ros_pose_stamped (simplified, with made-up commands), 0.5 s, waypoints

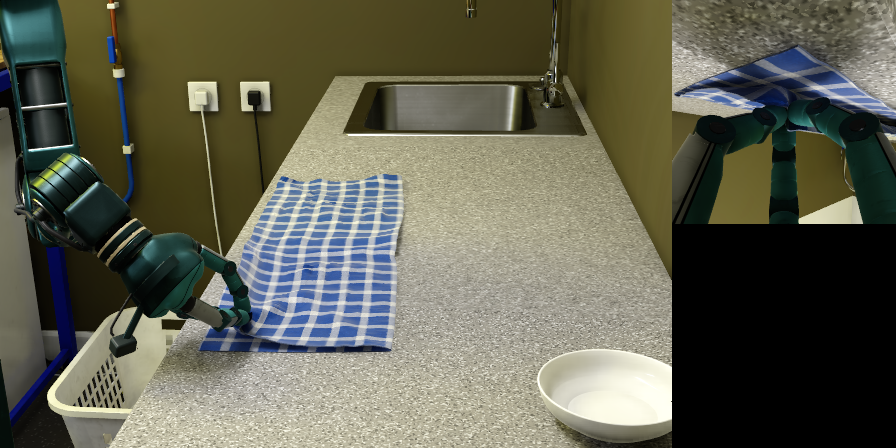R 112 -459 946, 77 -2 -64, 27 92 29, 1, tips 0 -7 153, 10 6 153, -6 4 153. Camera -425 -1362 1432, 57 75 -34, 79 -62 -3
pose: {position: {x: 0.1119, y: -0.4593, z: 0.9459}, orientation: {x: 0.188, y: 0.887, z: 0.075, w: 0.416}}
gripper: {position: 0.0006}
thumb: {thumb_x: 0.0000, thumb_y: -0.0067, thumb_z: 0.1531}
index: {index_x: 0.0104, index_y: 0.0060, index_z: 0.1532}
middle: {middle_x: -0.0061, middle_y: 0.0035, middle_z: 0.1532}

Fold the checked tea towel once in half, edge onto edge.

pose: {position: {x: 0.1001, y: -0.4598, z: 0.9417}, orientation: {x: 0.189, y: 0.887, z: 0.074, w: 0.416}}
gripper: {position: 0.0000}
thumb: {thumb_x: 0.0000, thumb_y: 0.0061, thumb_z: 0.1464}
index: {index_x: -0.0063, index_y: -0.0038, index_z: 0.1432}
middle: {middle_x: 0.0092, middle_y: -0.0051, middle_z: 0.1430}
